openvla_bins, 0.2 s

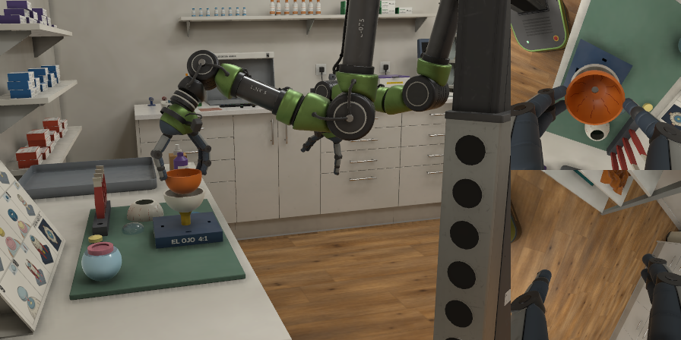R 226 -38 1808, -28 82 50, -65 -54 53, 126, tips 0 -75 146, 12 74 147, -12 74 147. L -168 2 1209, 3 97 23, -84 15 -53, 78, tips 0 47 145, 12 -48 147, -12 -48 146. Base. Camera 448, -2 -97 -23

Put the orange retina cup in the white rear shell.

128 128 128 128 128 128 255 128 128 128 128 128 128 128 128 128 128 132 129 128 128 128 129 128 128 128 128 128 128 128 128 128 128 128 128
